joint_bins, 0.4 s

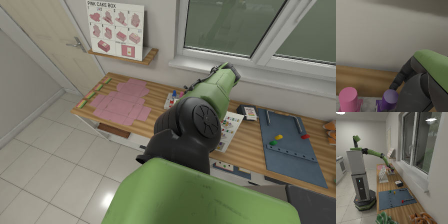R joints -59 67 66 -23 169, 101 -745 857, 35 -13 -93, -29 -96 3, 20, tips 14 22 124, 16 71 125, 6 43 74, -10 40 65. Torso joints 820. Base. Head -72 56. Camera 72 -68 1563, 17 -53 -83, -95 -31 0

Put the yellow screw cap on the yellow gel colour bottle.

107 143 151 89 135 52 129 128 128 127 128 128 128 128 128 128 128 128 128 128 128 128 128 128
